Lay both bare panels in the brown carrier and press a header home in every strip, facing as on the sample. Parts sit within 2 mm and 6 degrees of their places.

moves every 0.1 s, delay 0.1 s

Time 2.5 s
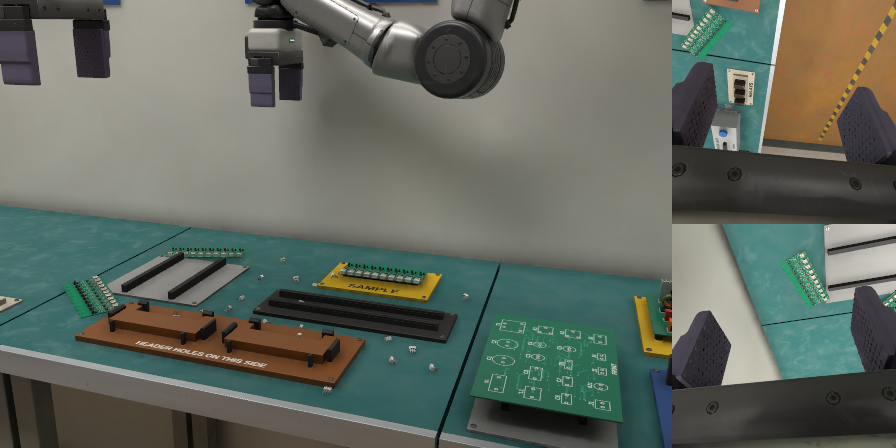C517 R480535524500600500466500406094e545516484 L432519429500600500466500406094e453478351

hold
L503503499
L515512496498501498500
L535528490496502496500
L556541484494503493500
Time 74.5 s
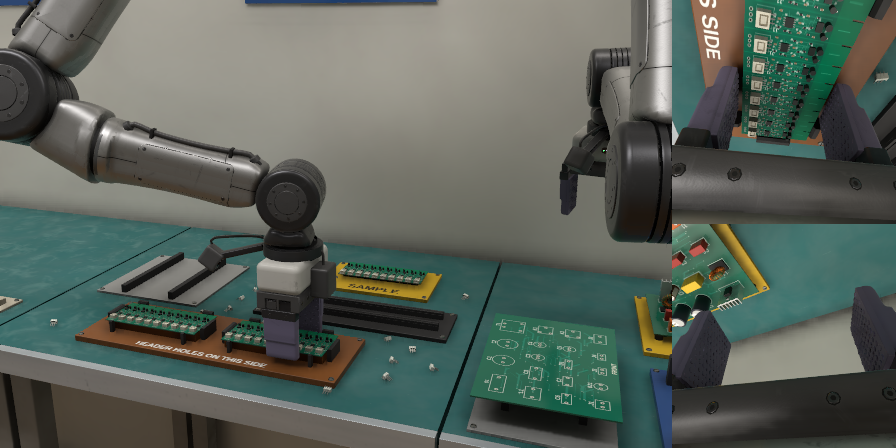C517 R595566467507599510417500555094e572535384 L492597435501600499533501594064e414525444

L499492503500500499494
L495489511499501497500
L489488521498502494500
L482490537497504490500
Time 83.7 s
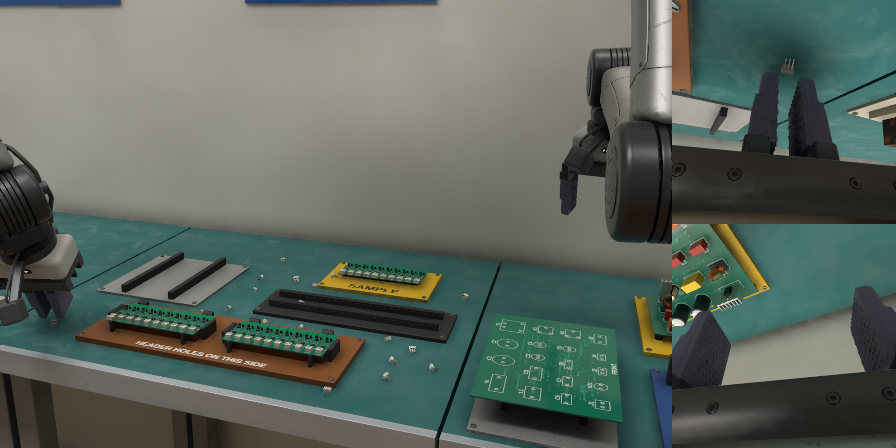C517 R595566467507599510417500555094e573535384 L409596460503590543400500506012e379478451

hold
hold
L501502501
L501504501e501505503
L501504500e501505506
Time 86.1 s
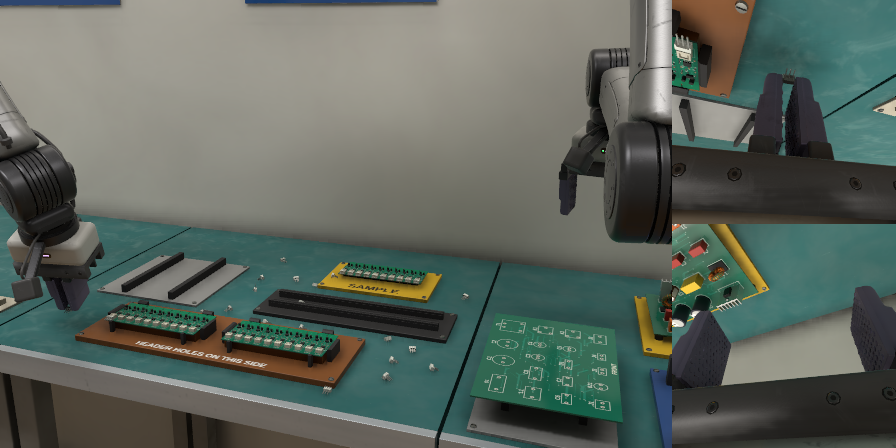C517 R595566467507599510417500555094e572535384 L419593457503596528401499516007e379479464

L540501487481512504500
L528502490486509503500
L516502494491505502500
L507503497496502501500
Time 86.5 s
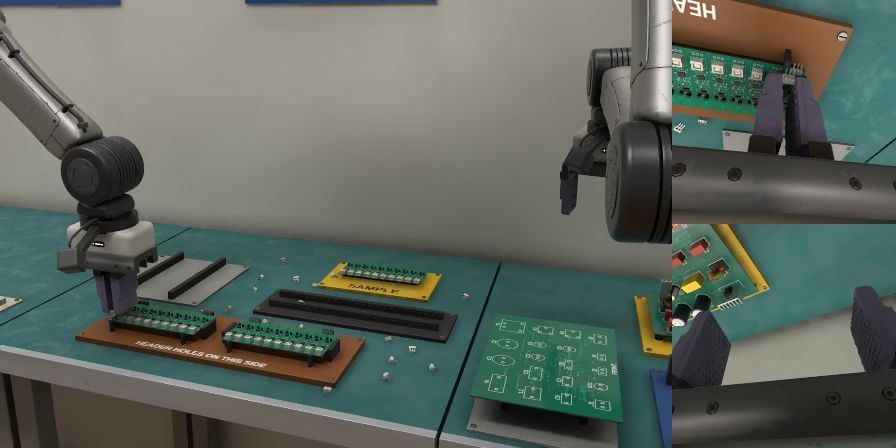C517 R595566467508599510417501555094e572535384 L434593452501600502405500531007e381486468

L502503499499501500500
L500502500
hold
hold
hold
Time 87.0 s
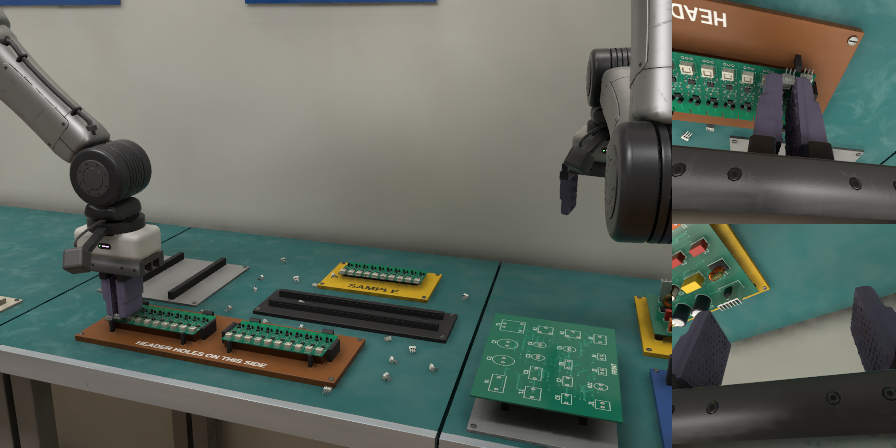C517 R595566467507599510417500555094e572535384 L435594452500600500406500533007e382488468

L501501500
L501502500
hold
L500500500500500500505
hold
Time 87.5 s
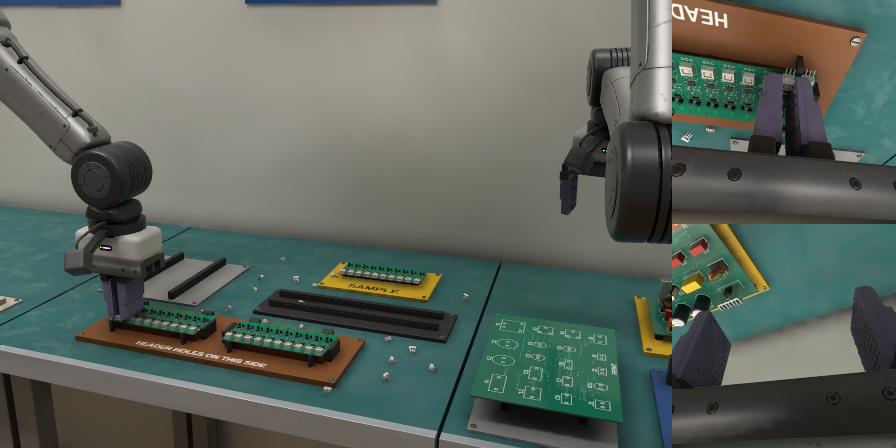C517 R595566467507599510417500555094e573535384 L435594452500600500406500533007e382488468

hold
hold
hold
hold
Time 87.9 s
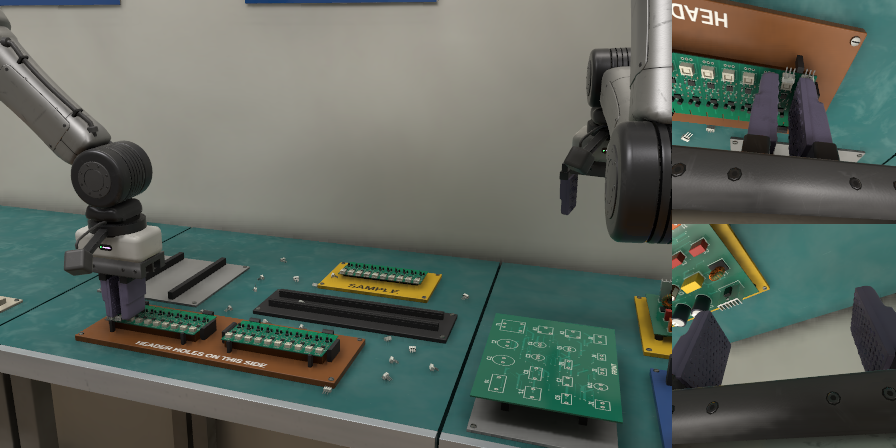C517 R595566467507599510417500555094e573535384 L435594452500600500406500533012e382488468

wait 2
L500499500
L499498500
L496498500
L493499501500501500500
L494501501
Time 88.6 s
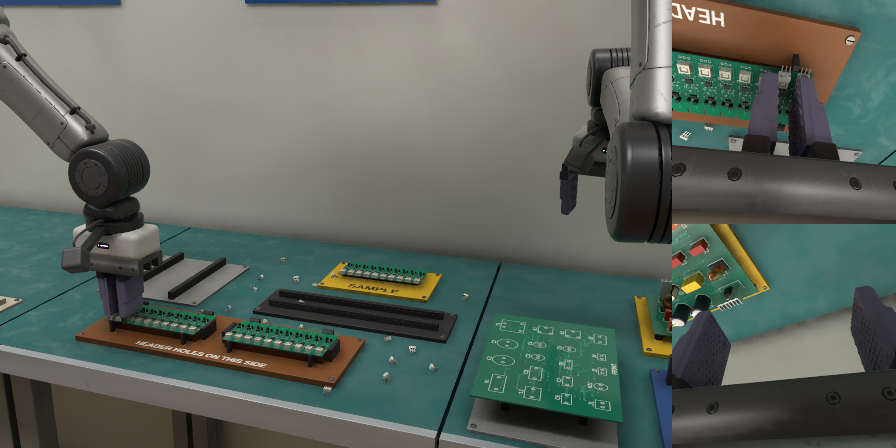C517 R595566467507599510417500555094e573535384 L434594452500600500406500533012e382487468

L497503501
L500507500
L500509500
hold
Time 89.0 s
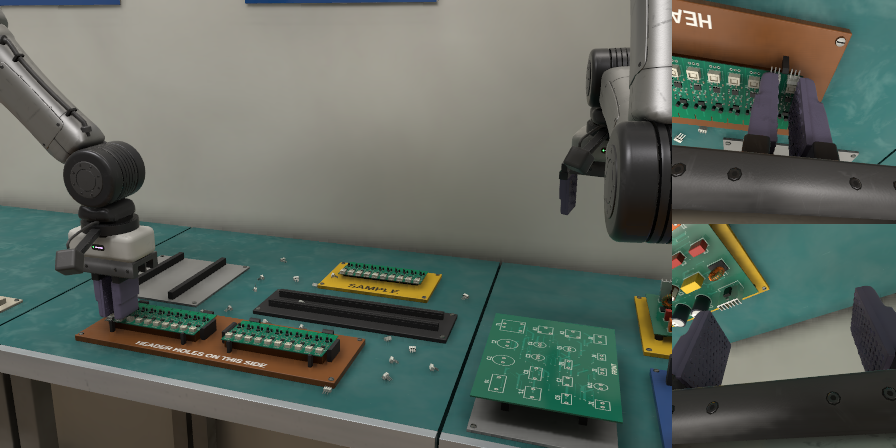C517 R595566467507599510417500555094e573535384 L433594452500600500406500534012e382487469

L500509500
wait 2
L501501500
L504495502502502500500
L511491505504506499500
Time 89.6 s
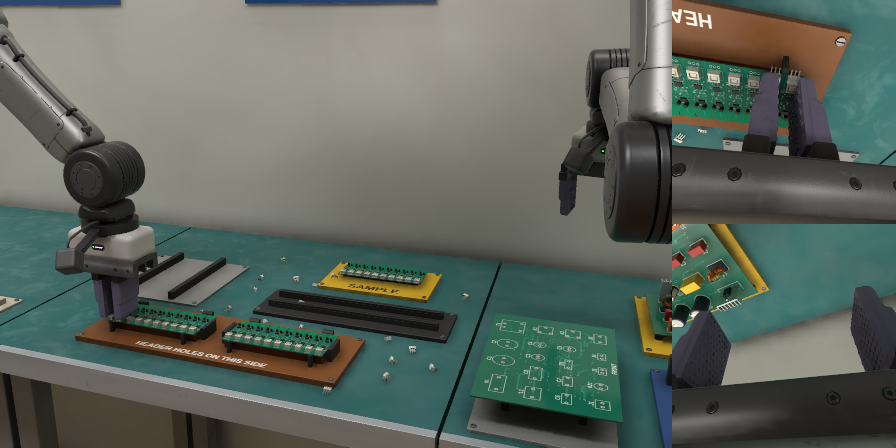C517 R595566467507599510417500555094e572535384 L433594452500600500406501534012e382487469

L518491510506511497500
L532494516510518494500
L546495522514525491500
L554496526516529488500
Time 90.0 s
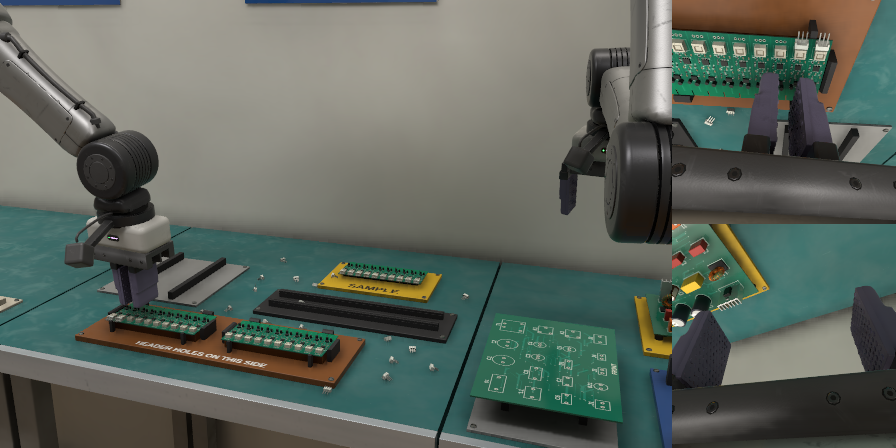C517 R595566467507599510417500555094e573535384 L439591455504600506411501545012e382488468

L554498527515531486500
L546504523511527487500
L535510517508520489500
L520513510504511493500
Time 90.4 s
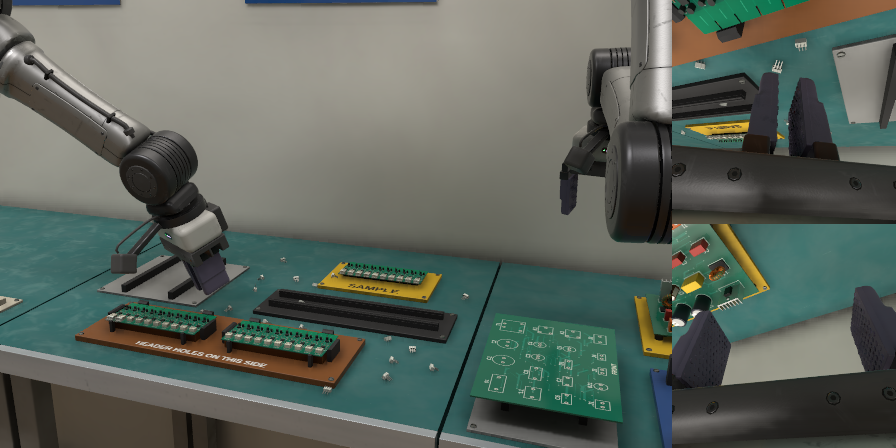C517 R595565467507599510417500555094e572535384 L464591467531593521442501581012e387497469

L508512504501505497500
L502509501
L500506500
L500503499
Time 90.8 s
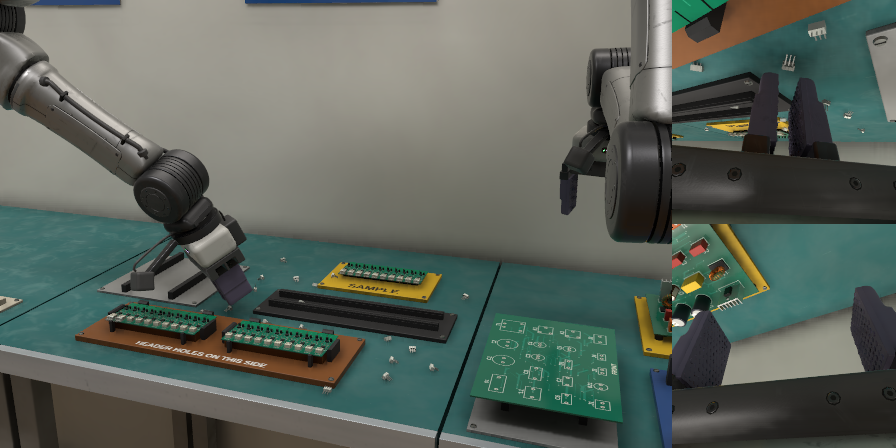C517 R595566467507599510417500555094e572535384 L469596470539590521451501587012e389501469

hold
hold
hold
L500502500501500501500
L500504501
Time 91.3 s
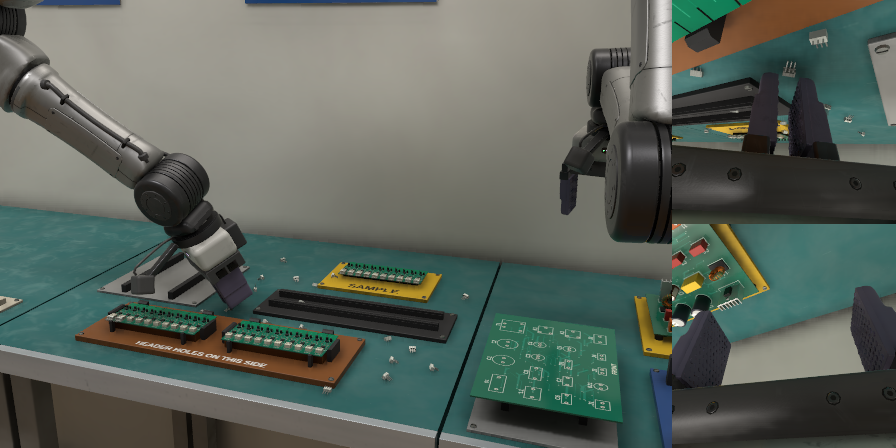C517 R595566467507599510417500555094e572535384 L469597470539590521451501587012e390502469

L500504501
L500503501500500501500
hold
hold
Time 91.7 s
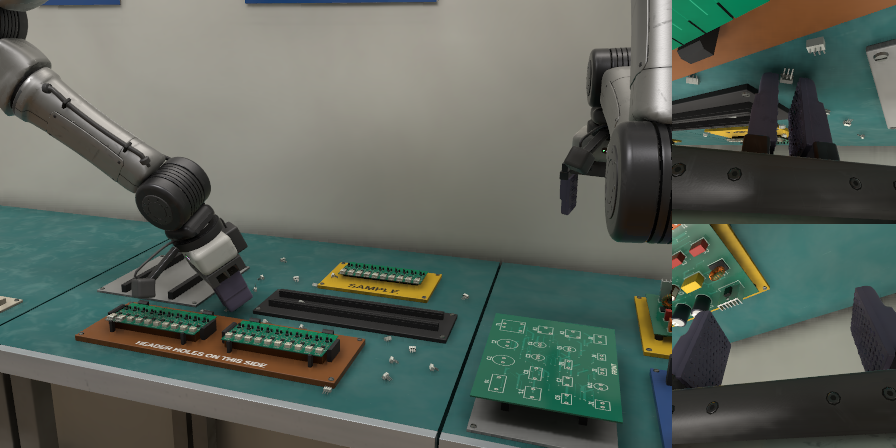C517 R595566467507599510417500555094e573535384 L469598470538590522451500587012e390503469

hold
L500500500500500500497
hold
hold
hold
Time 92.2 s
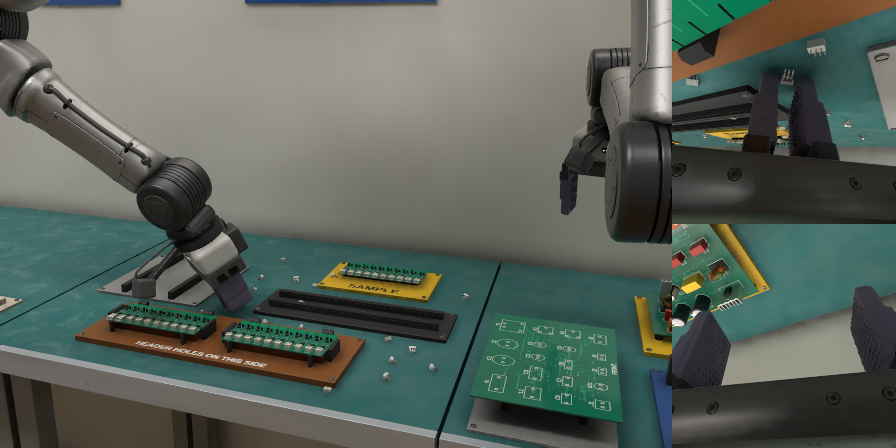C517 R595566467507599510417500555094e572535384 L469598470538590522451500587010e390503469

L500500500500500500497
hold
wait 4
L500497500
L500493500
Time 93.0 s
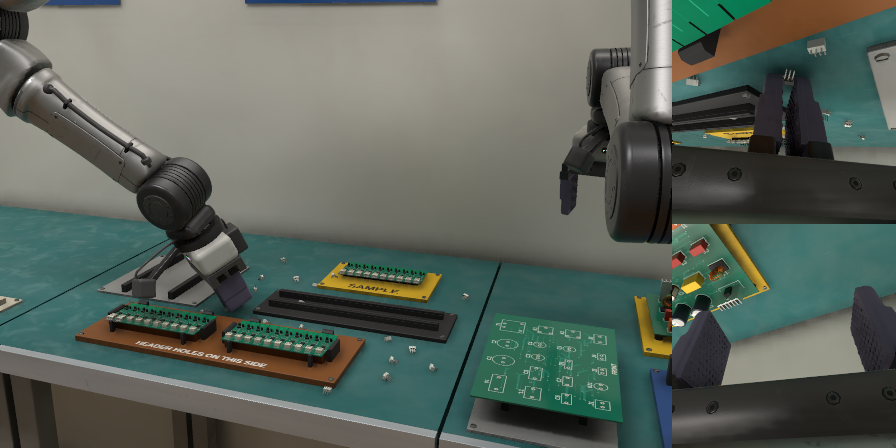C517 R595566467507599510417500555094e573535384 L469598470538590522451500587007e390503469

L497488498499498501500
L491484495498495503500
L477483485495485507500
L462486476490475512500
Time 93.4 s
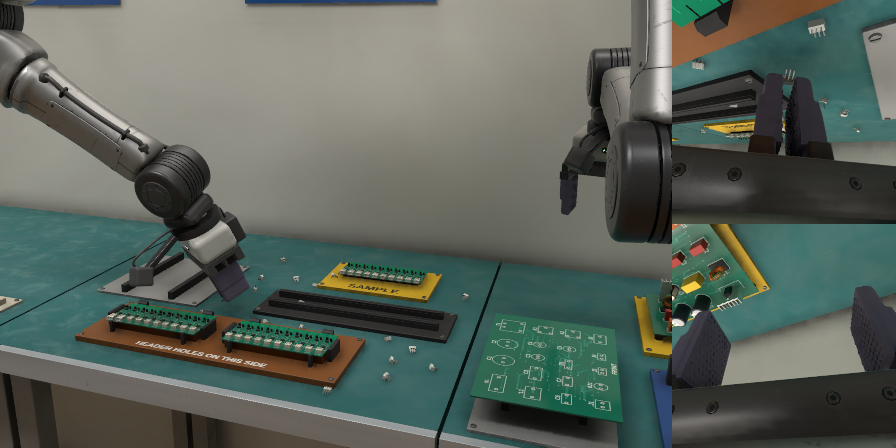C517 R595566467507599510417500555094e573535384 L468593469535591521448500585007e388500469

L451493469486468514500
L448500467483465514500e491482497
L455504471484470511500
L466506479488478507500
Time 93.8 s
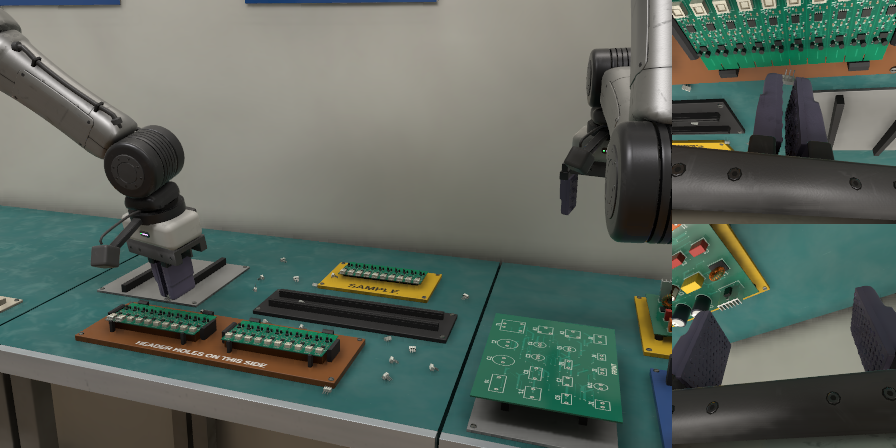C517 R595566467507599510417500555094e573535384 L448590457509599512416501554007e384491466

L480508488493487504500
L491508494496494502500
L498507498
L500505500
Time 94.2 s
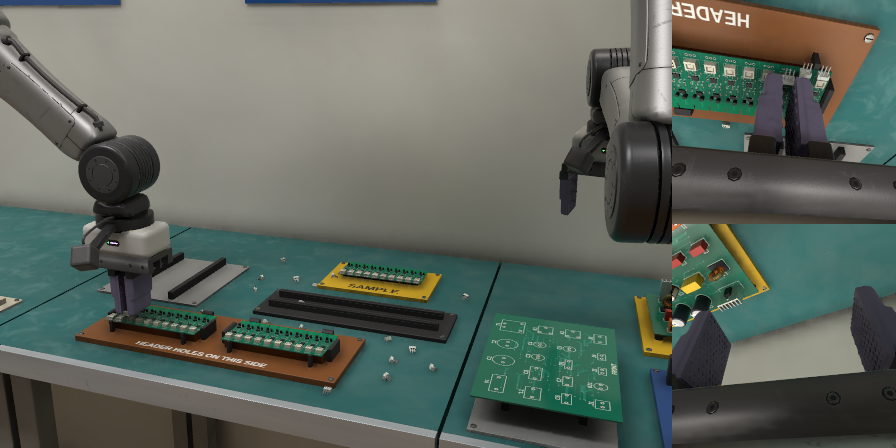C517 R595566467507599510417500555094e572535384 L438593450500600500406500534007e382489466

L500503500500500500500
hold
hold
hold
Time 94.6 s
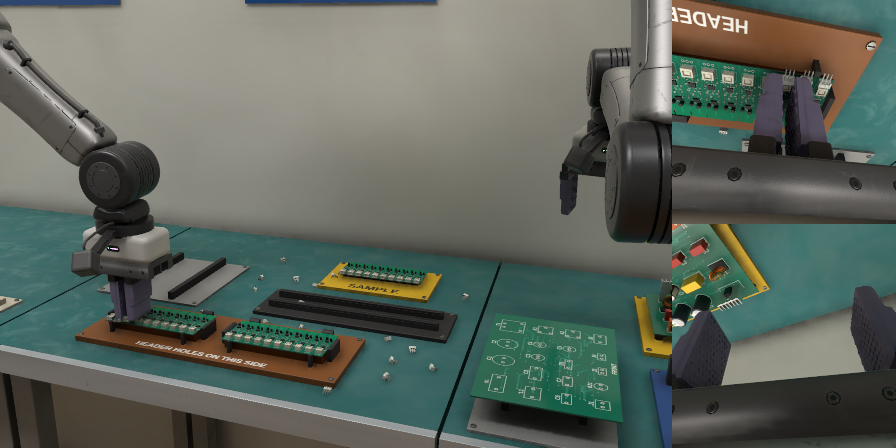C517 R595566467507599510417500555094e573535384 L438594450500600500406500534007e383490465

L500499500500500500505
hold
L500500500
hold
hold
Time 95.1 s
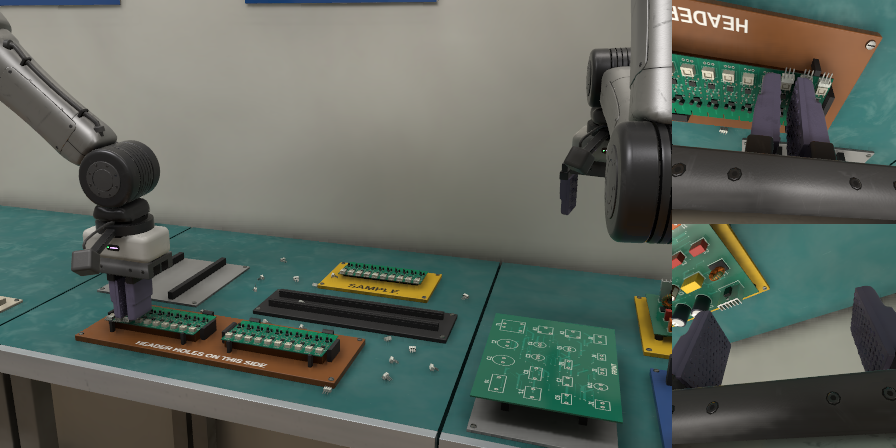C517 R595566467507599510417500555094e572535384 L438594450500600500406500534012e383489465

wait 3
L500499500
L499497500
L496498501
L493501502
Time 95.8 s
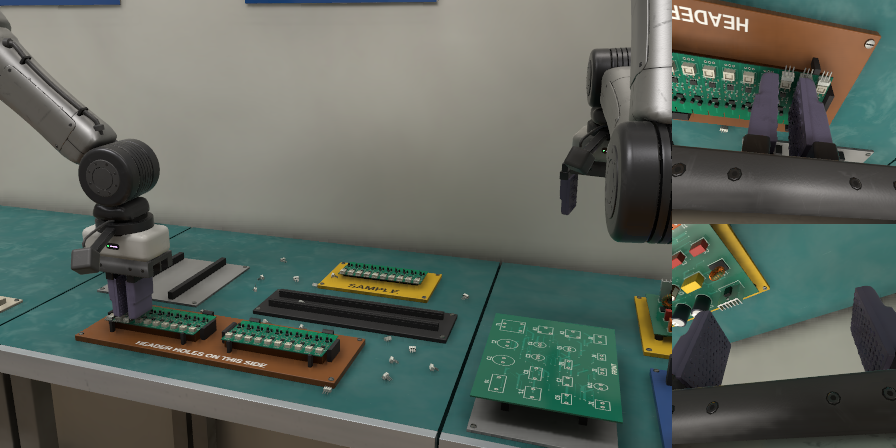C517 R595566467507599510417500555094e573535384 L438593450500600500406500534012e383489466

L494503502
L498503501
L501506500
L501509500
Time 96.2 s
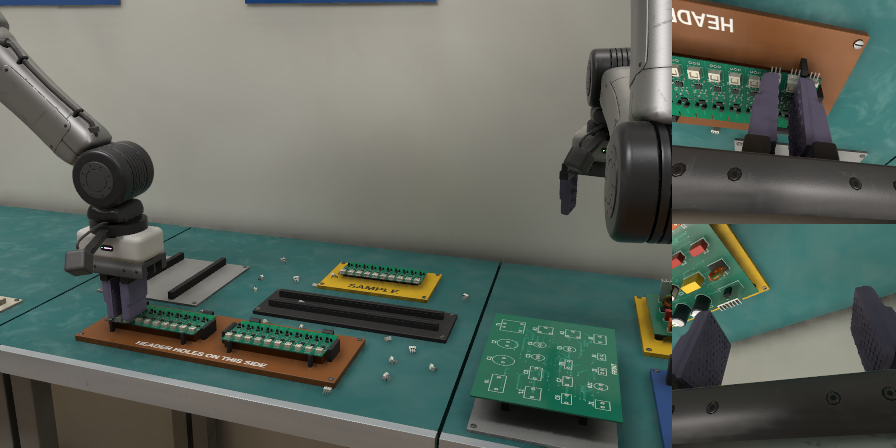C517 R595566467507599510417500555094e572535384 L436594451500600500406500534012e382488466

hold
L501509500500499500500
hold
hold
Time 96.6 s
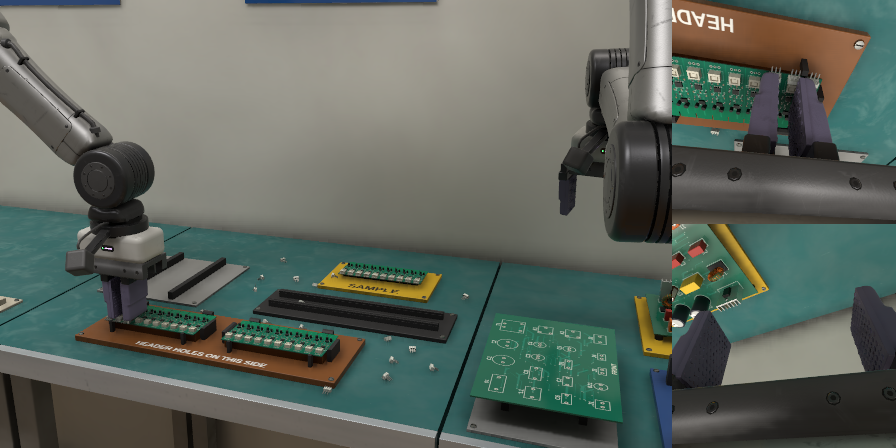C517 R594566467507599510417500555094e572535384 L436594451500600500406500534012e383489466

L501507500
L502501501501500500500
L504494504502502499500
L510490512503506498500
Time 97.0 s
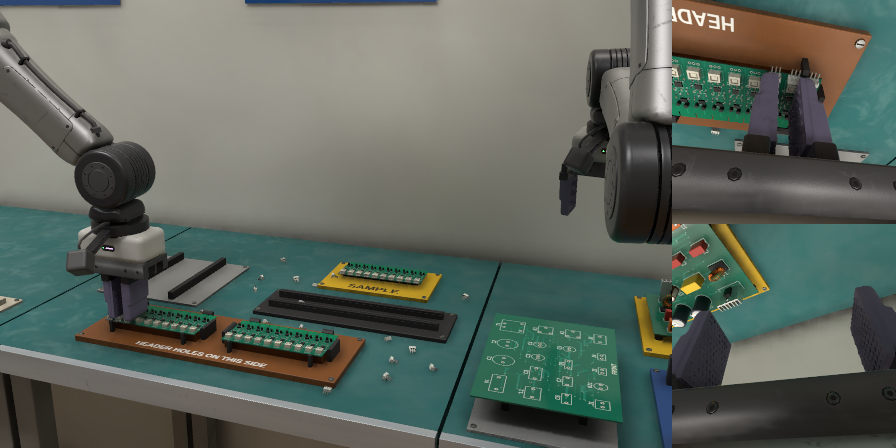C517 R595566467507599510417500555094e572535384 L436594451500600500406500534012e382489466

L517491521505510498500
L529495534508517496500
L539497544510522493500
L543497551511525492500
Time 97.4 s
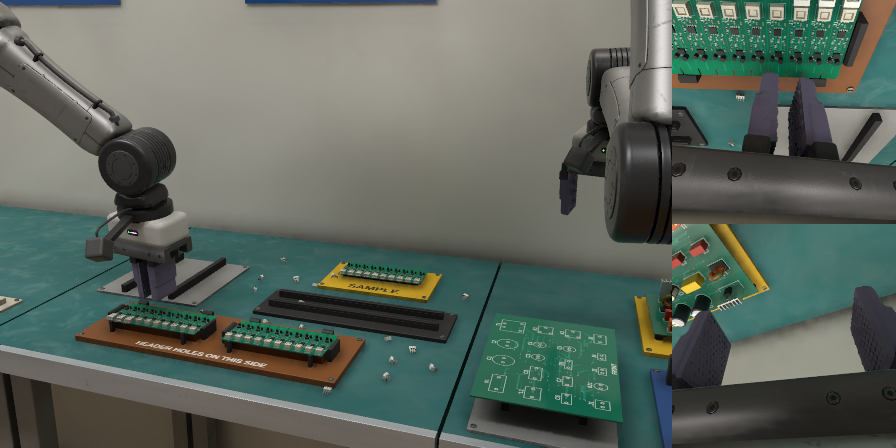C517 R595566467507599510417500555094e573535384 L446591462506599509415501552012e383490469

L543497552511526491500
L544498551509526490500e511514526
L543499551508525489500e513513530
L539503547507523489500
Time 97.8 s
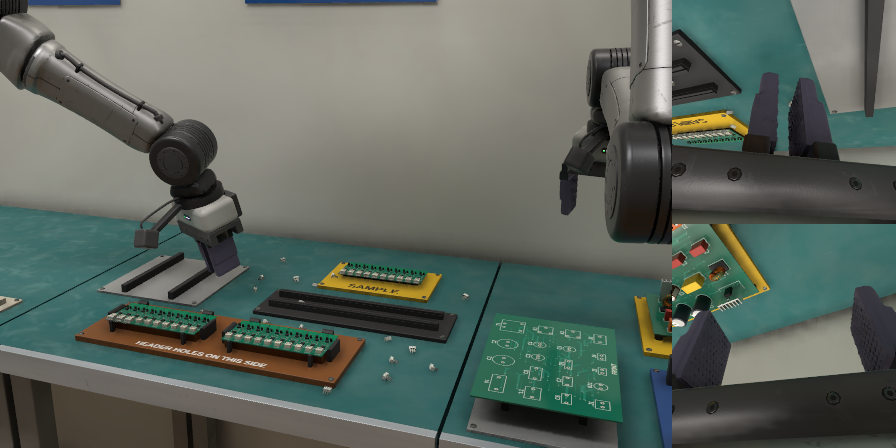C517 R595566467507599510417501555094e572535384 L465590485525595517441501581012e387496477

L532508538505520491500
L521512524503513494500
L510514511501506497500
L502512502
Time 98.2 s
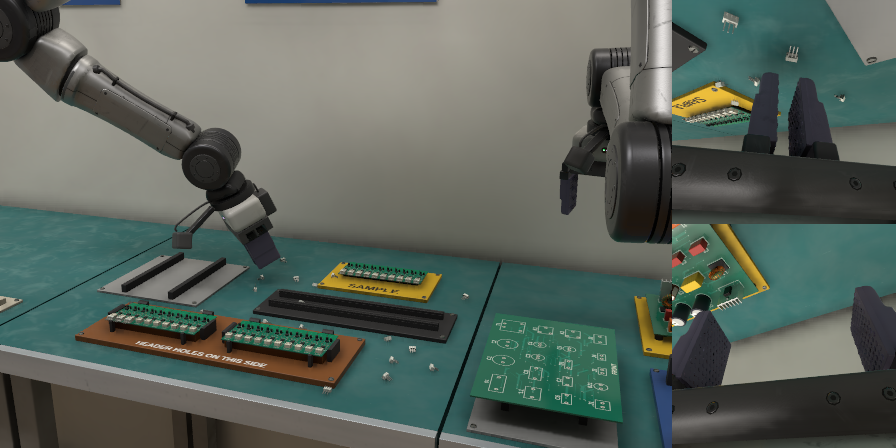C517 R595565467508599510417500555094e572535384 L477594499540590516462501593012e393502488

L500507500
L500503500
hold
hold
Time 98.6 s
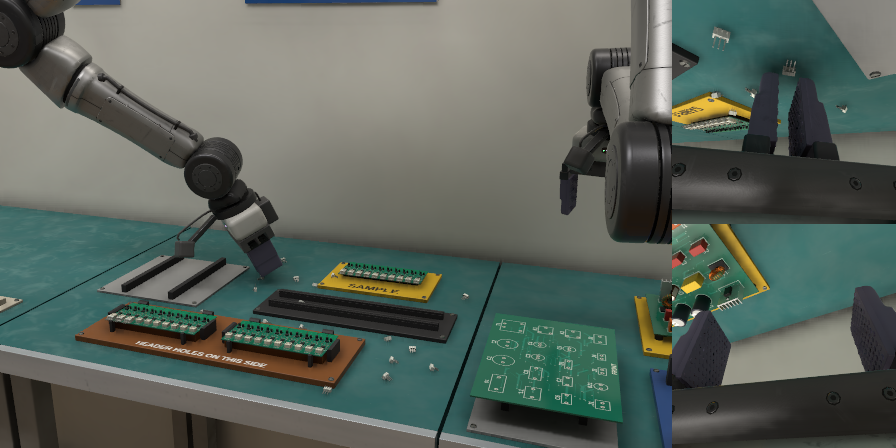C517 R595566467507599510417500555094e573535384 L478596500541590515463501593012e395504488

hold
L499502500
L500504500501499500500
L500505500
hold
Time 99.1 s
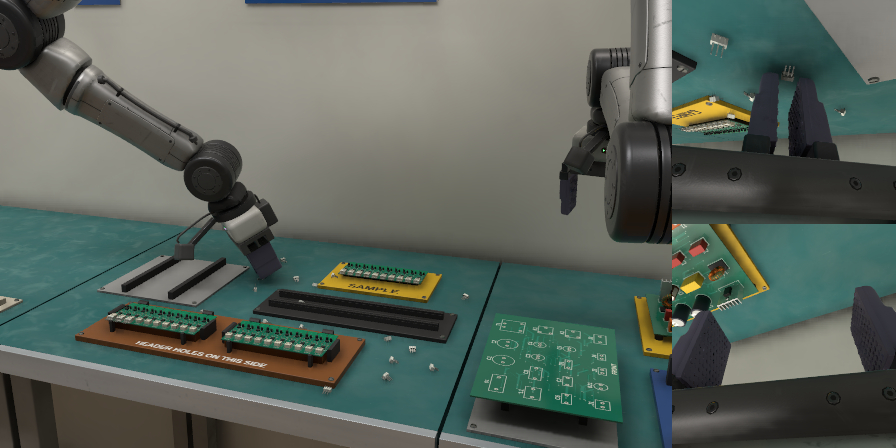C517 R595566467507599510417500555094e573535384 L477598500540590516462500593012e395504487

L501501501
L500500501500500500497
L500500500
hold
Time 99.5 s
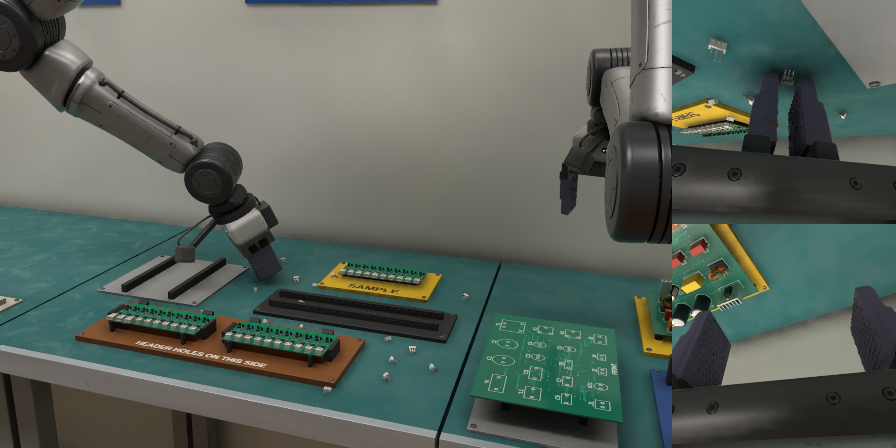C517 R595566467507599510417500555094e572535384 L477598500540590516462500593012e395505487

hold
L500500500500500500497
hold
hold
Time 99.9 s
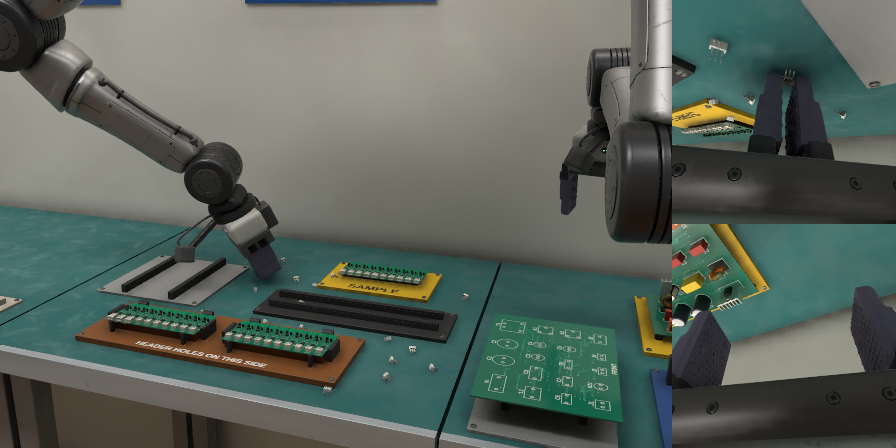C517 R595566467507599510417500555094e573535384 L477598500540590516462500593007e395505487

hold
L500497500
L500494499
L498488498500498500500
L495484493500496501500
L486482480498491505500
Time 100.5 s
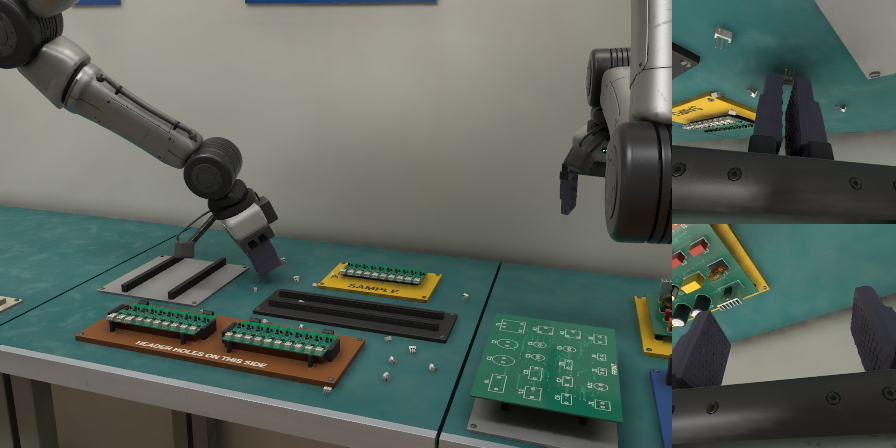C517 R595566467507599510417500555094e572535384 L477595499540590517461500592007e394503487

L476484467496485508500
L468491456494479509500
L464498450493476510500e489490475
L463501448491475510500e491490477
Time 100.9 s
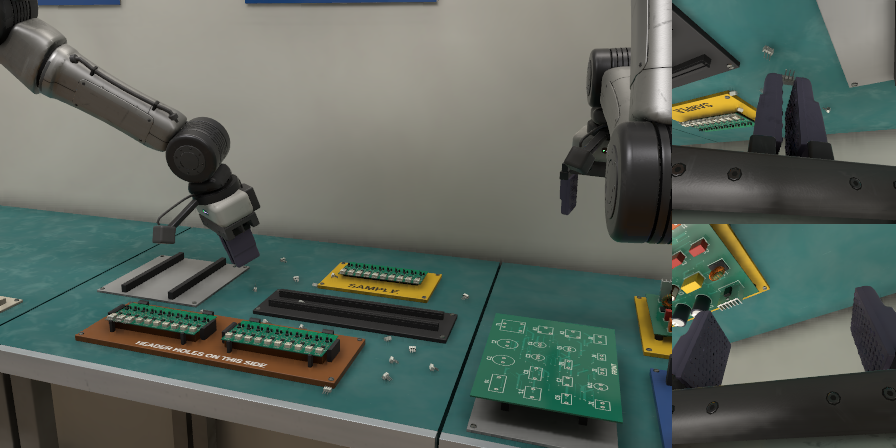C517 R595566467507599510417500555094e573535384 L468589486527594518443501582007e388498479

L463502448490475509500
L462503448489476509500
L464503450489476508500
L471504459491480506500
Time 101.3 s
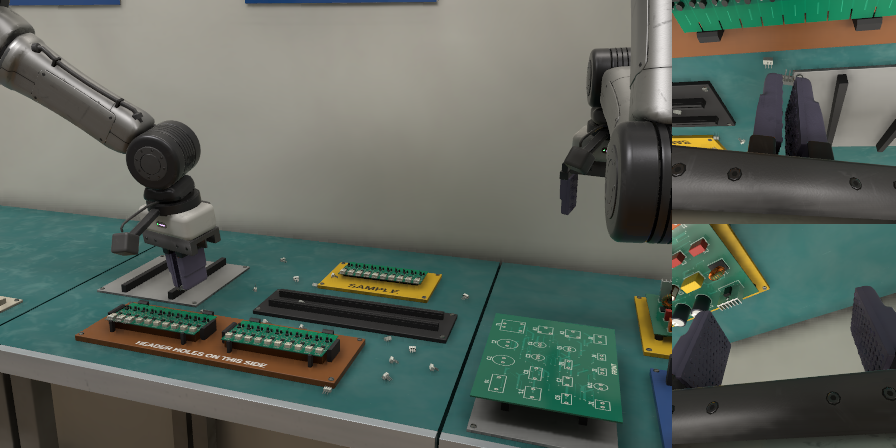C517 R595566467507599510417500555094e573535384 L452590463508599510417501555007e385493469

L478505470493486503500
L487507483496492502500
L494508492498496501500
L499507497
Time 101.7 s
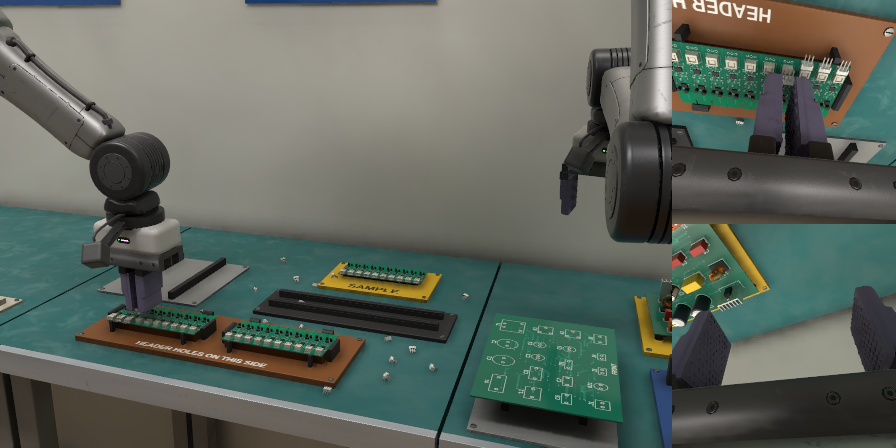C517 R595566467507599510417500555094e573535384 L442591450501600501407500536007e383490464

L500504499
L500502500
hold
hold
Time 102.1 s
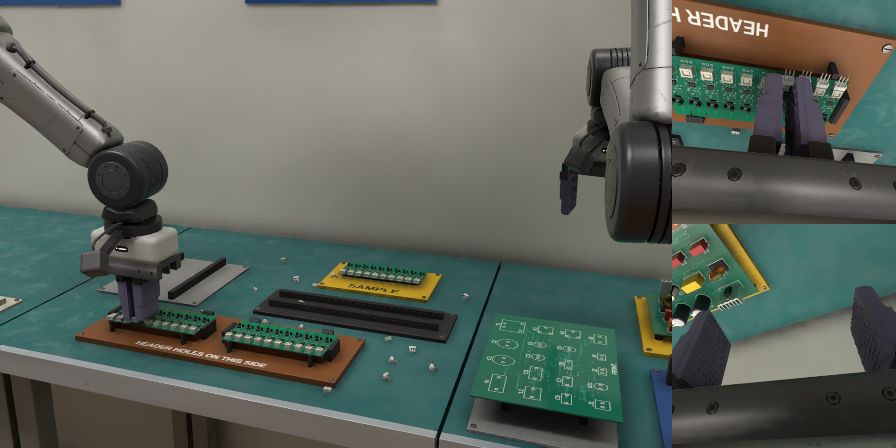C517 R595566467507599510417500555094e573535384 L441594449500600500406500534007e384491463

hold
L501500500
L502501501
hold
L500500500500500500505
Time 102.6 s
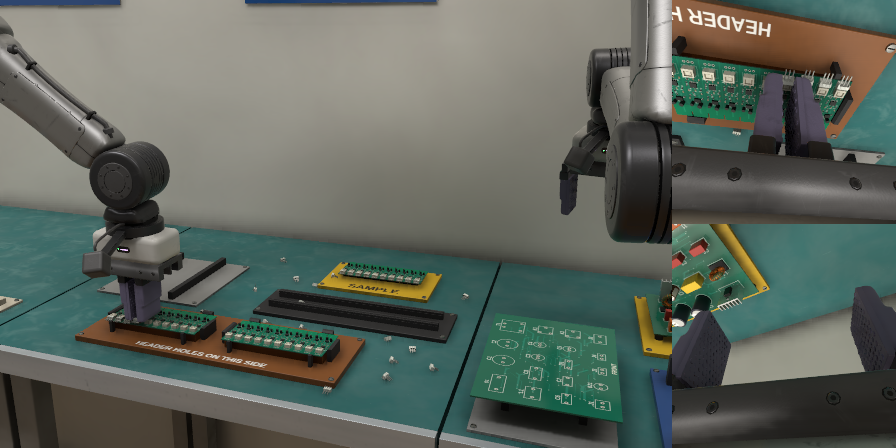C517 R595566467507599510417500555094e572535384 L442594449500600500406500534007e384492463

hold
hold
hold
hold
hold
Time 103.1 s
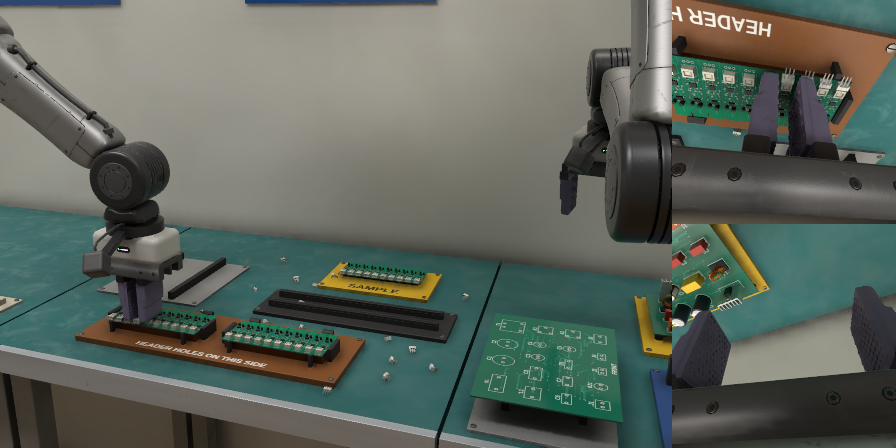C517 R595566467507599510417500555094e572535384 L442594449500600500406500534012e384492463

L500499500
L499498500
L496498501
L493500502
L495502502500499500500
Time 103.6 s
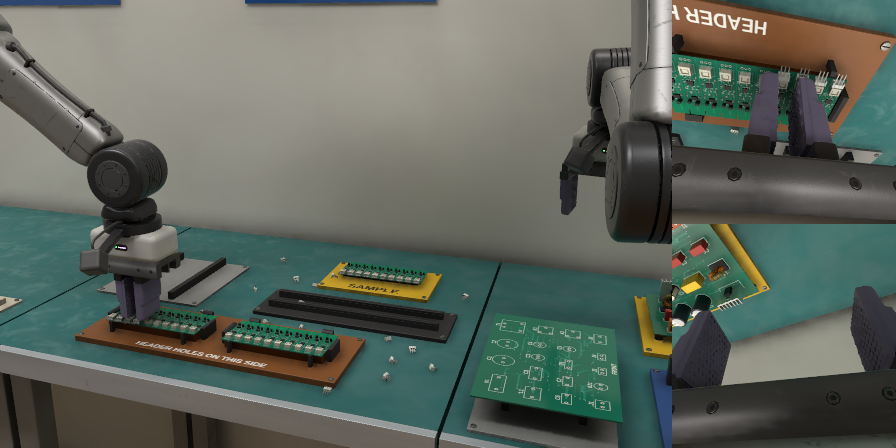C517 R595566467507599510417500555094e573535384 L441593449500600500406500534012e383491463

L498504501
L500506500
L500508500
L500509500
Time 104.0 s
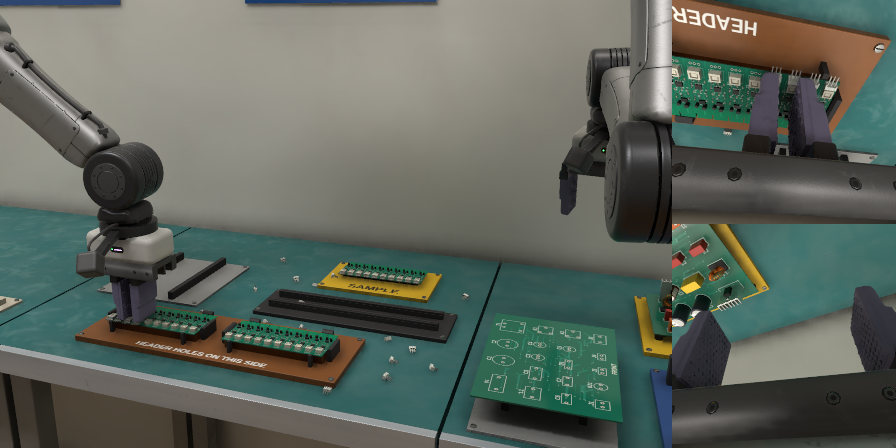C517 R595566467507599510417500555094e573535384 L440594450500600500406500533012e383490463

hold
L500509500500500500500
hold
hold
L501501501
